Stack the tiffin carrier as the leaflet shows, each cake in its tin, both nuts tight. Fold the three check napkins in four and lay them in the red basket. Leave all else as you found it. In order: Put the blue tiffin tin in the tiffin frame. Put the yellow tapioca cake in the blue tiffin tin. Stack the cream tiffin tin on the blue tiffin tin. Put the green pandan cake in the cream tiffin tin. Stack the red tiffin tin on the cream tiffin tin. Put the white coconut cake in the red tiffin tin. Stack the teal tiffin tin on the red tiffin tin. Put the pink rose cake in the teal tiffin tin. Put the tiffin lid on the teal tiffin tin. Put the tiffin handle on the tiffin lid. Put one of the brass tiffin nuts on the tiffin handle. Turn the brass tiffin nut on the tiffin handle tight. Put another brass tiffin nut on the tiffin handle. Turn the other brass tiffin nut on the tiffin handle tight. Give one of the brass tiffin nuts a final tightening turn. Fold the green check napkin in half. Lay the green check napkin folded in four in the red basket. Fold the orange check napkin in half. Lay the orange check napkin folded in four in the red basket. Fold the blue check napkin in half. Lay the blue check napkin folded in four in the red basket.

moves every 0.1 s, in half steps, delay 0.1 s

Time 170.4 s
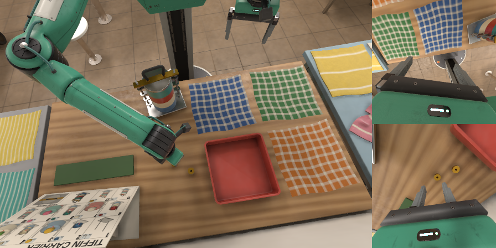C569 R474667277499600501579501439043e401585328 L541612366500600500403500523110e628575395

R498572490
R498552496
R498532498
R498512500
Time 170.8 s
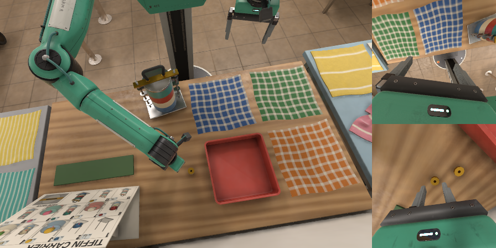C569 R473679275500600500580500440043e404591328 L541612367500600500403500523110e628575395

hold
hold
R498498502
R498500502500500500497
R498502502500500500497
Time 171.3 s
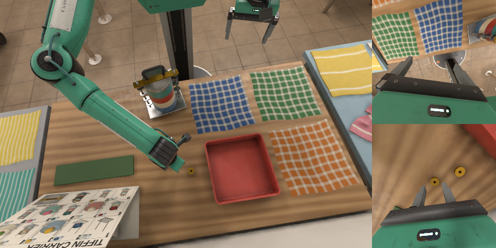C569 R473680275500600500580500440040e404592328 L541612367500600500403500523110e628575395

R500508502500500500497
R500516500
R502524502
R502526502
